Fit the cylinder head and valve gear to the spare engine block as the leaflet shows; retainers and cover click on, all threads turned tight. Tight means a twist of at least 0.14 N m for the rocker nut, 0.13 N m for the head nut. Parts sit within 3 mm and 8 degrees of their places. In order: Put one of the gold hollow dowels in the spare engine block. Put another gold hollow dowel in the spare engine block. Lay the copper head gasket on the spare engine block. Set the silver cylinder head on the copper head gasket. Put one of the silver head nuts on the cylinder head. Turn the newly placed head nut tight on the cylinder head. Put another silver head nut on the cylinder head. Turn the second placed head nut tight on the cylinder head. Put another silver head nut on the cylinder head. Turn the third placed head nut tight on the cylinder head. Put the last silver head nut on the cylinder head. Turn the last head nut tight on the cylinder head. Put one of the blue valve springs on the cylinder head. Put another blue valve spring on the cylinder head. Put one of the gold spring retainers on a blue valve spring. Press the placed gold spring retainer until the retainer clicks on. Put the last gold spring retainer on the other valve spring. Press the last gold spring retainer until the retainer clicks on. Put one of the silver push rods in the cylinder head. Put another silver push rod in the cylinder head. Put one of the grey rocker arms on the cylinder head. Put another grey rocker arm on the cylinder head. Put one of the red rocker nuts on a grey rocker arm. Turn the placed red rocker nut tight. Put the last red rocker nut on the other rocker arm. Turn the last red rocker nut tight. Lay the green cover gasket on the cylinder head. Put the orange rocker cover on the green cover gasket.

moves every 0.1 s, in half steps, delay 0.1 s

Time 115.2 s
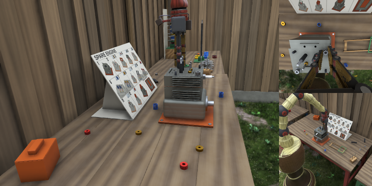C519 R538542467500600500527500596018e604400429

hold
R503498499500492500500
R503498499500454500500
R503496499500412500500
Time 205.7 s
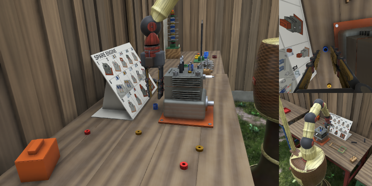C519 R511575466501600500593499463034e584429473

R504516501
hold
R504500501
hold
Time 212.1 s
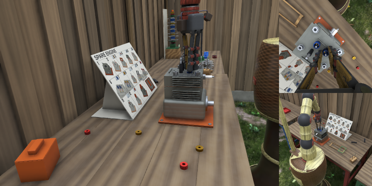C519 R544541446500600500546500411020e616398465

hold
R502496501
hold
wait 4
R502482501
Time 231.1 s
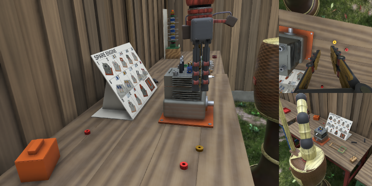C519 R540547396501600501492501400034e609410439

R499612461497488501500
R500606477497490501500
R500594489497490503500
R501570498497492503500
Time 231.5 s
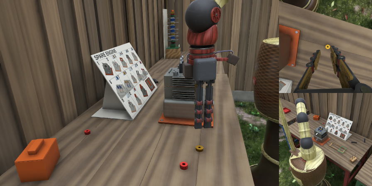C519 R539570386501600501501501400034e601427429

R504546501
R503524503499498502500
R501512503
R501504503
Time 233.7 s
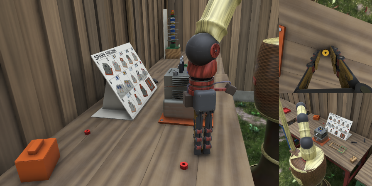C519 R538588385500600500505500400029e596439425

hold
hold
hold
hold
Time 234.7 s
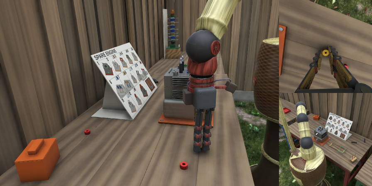C519 R538585385500600500506500400020e597437426

R505400540500486500500
R508394558501484498500
R510396572501484498500
R509400580501484498500
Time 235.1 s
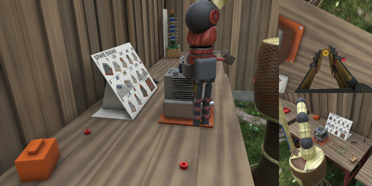C519 R539563394499600500517500401020e605417437

R511408587501484498500
R511412591503484499500
R512416596503484499500
R511418598503484499500
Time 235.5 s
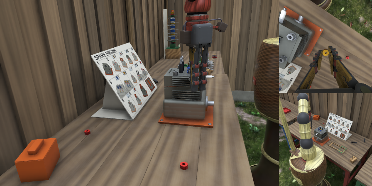C519 R541544413499600499529500404020e613403451

R512424602501484498500
R511432604501484498500
R512454600503486499500
R512480590503488499500
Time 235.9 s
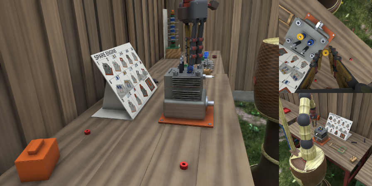C519 R543529435500600499540499408020e622393463

R508508558503490499500
R503524527502494501500
R504526508
R503514503
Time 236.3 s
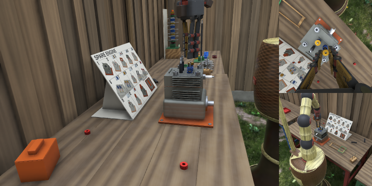C519 R544531445500600500545500411020e622394466

R504502501
hold
hold
hold
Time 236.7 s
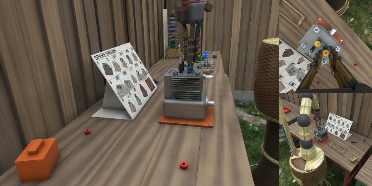C519 R544533445500600500545500411020e621394466

hold
hold
R503500503
R503506503
R504510501
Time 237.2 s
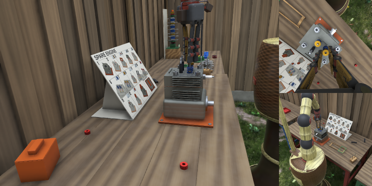C519 R544534446500600500545500411020e621394466

R502510501
R502510501
R502510501
R502506501
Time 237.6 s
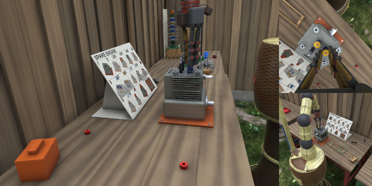C519 R544537445500600500545500411020e619396465

hold
hold
R502498501500498500510
R502498501500498500507
hold
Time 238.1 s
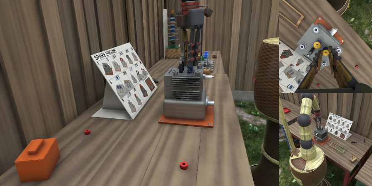C519 R544537445500600500546500411020e618396465

hold
hold
hold
R503492503
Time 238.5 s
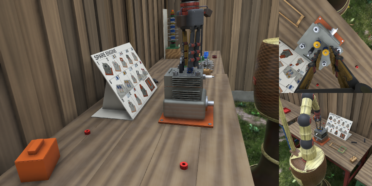C519 R544538445500600500546500411027e618396465

R503486503
R504484501
R504484501
R504488501
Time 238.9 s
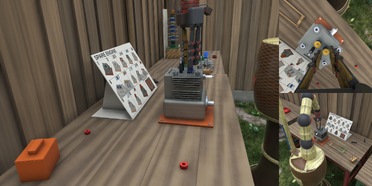C519 R544536446500600500546500411027e619395465

R502492501
hold
R502496501500500500485
hold
hold
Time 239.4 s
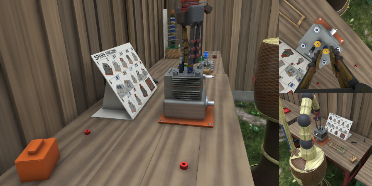C519 R544535445500600500546500411027e620395465

hold
hold
hold
hold
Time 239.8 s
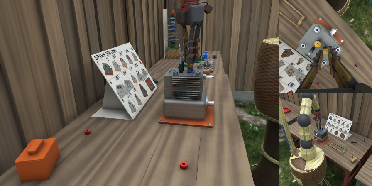C519 R544535445500600500546500411013e620395465

hold
R504498501
R504504501
R502510501
R502516501
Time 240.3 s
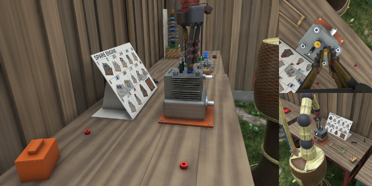C519 R544536445500600500546500411012e620395465

R504518501
R504526501
R501532503
hold
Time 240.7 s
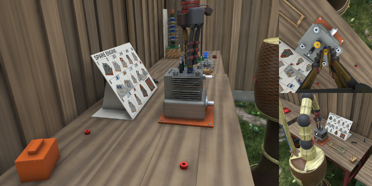C519 R544536445500600500546500411012e618396465

R502532501
hold
hold
R502520501
R502508501
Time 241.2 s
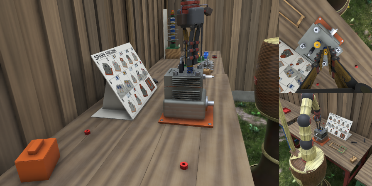C519 R544536445500600500546500411012e617397465

R502496501
R504486501499500502515
R506484502
hold
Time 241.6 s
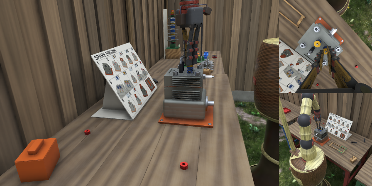C519 R544536445501600500546500411012e619396465

hold
hold
hold
hold
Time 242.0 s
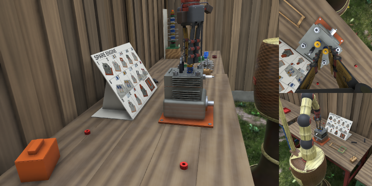C519 R544535445500600500546500411023e620395466

hold
hold
R503502503
R501508503
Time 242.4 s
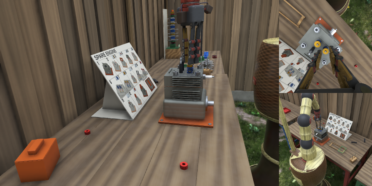C519 R544535445500600500546500411027e620395466

R502510501
R502510501
hold
hold
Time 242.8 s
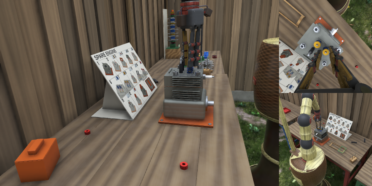C519 R544538445500600500546500411027e618396465

R504496501500500500485
hold
hold
hold
hold
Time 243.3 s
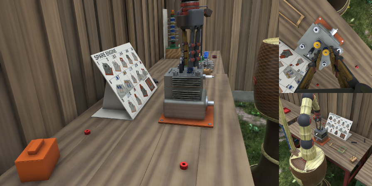C519 R544538445500600500546500411026e618396465

hold
hold
hold
hold
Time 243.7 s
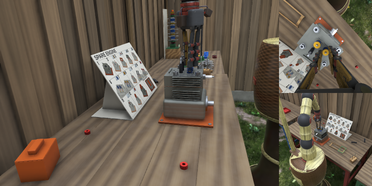C519 R544538445500600500546500411020e618396465

hold
R504494501
hold
R504492501
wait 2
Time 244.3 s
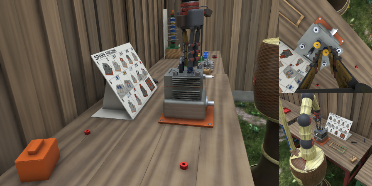C519 R544538445500600500546500411020e618396465

R504492501499500502510
R504492501499500502507
hold
hold
R502494501
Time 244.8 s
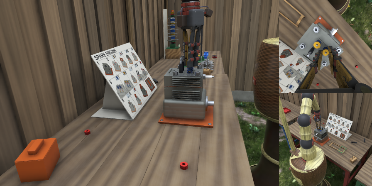C519 R544537445499600500546500411021e619396465

hold
hold
hold
hold
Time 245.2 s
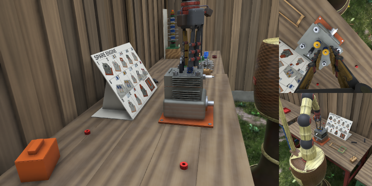C519 R544537445500600500546500411027e619396465

hold
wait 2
R503484503
R504468506500502500495
R510446525500506500500
